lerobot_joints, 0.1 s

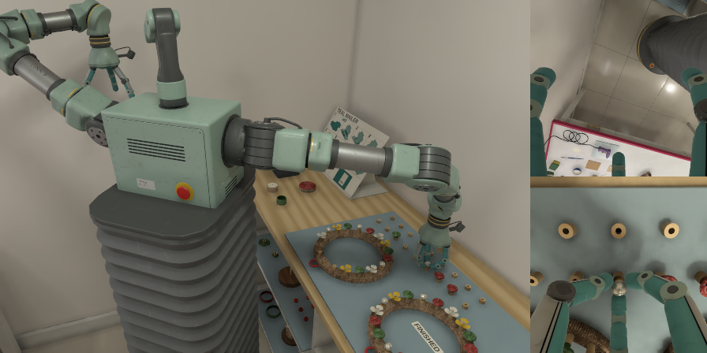R joints 72 80 -116 70 -91 57 -37, 322 -655 860, 0 0 -100, -99 -13 0, 17, tips 0 -16 147, 14 8 147, -15 9 147. L joints 16 123 9 121 -87 115 -97, 264 398 1318, 0 0 -100, 0 -100 0, 142, tips 0 82 147, 71 -41 147, -71 -41 147. Torso joints 488. Base. Camera -695 -488 1657, 83 30 -48, 34 -94 -1
{"right_j1.pos": 72.5, "right_j2.pos": 80.5, "right_j3.pos": -115.6, "right_j4.pos": 70.4, "right_j5.pos": -91.1, "right_j6.pos": 56.9, "right_j7.pos": -37.3, "right_grip.pos": 12, "right_thumb_x.pos": 0.0, "right_thumb_y.pos": -15.8, "right_thumb_z.pos": 146.9, "right_index_x.pos": 14.5, "right_index_y.pos": 8.4, "right_index_z.pos": 147.1, "right_middle_x.pos": -15.0, "right_middle_y.pos": 8.9, "right_middle_z.pos": 146.5, "left_j1.pos": 16.2, "left_j2.pos": 123.0, "left_j3.pos": 8.7, "left_j4.pos": 121.5, "left_j5.pos": -87.0, "left_j6.pos": 114.9, "left_j7.pos": -97.4, "left_grip.pos": 100, "left_thumb_x.pos": 0.0, "left_thumb_y.pos": 82.0, "left_thumb_z.pos": 146.6, "left_index_x.pos": 71.1, "left_index_y.pos": -41.0, "left_index_z.pos": 146.5, "left_middle_x.pos": -71.1, "left_middle_y.pos": -41.0, "left_middle_z.pos": 146.5, "t1.pos": 488.4, "forward.pos": 0.0, "left.pos": 0.0, "turn_left.pos": 0.0}

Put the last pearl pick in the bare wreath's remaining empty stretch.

{"right_j1.pos": 72.5, "right_j2.pos": 80.5, "right_j3.pos": -115.6, "right_j4.pos": 70.4, "right_j5.pos": -91.1, "right_j6.pos": 56.9, "right_j7.pos": -37.3, "right_grip.pos": 0, "right_thumb_x.pos": 0.0, "right_thumb_y.pos": -10.4, "right_thumb_z.pos": 144.3, "right_index_x.pos": 7.6, "right_index_y.pos": 4.0, "right_index_z.pos": 143.5, "right_middle_x.pos": -8.6, "right_middle_y.pos": 5.4, "right_middle_z.pos": 144.0, "left_j1.pos": 16.2, "left_j2.pos": 123.0, "left_j3.pos": 8.7, "left_j4.pos": 121.5, "left_j5.pos": -87.0, "left_j6.pos": 114.9, "left_j7.pos": -97.4, "left_grip.pos": 100, "left_thumb_x.pos": 0.0, "left_thumb_y.pos": 82.0, "left_thumb_z.pos": 146.6, "left_index_x.pos": 71.1, "left_index_y.pos": -41.0, "left_index_z.pos": 146.5, "left_middle_x.pos": -71.1, "left_middle_y.pos": -41.0, "left_middle_z.pos": 146.5, "t1.pos": 488.4, "forward.pos": -0.1, "left.pos": -0.1, "turn_left.pos": 0.0}
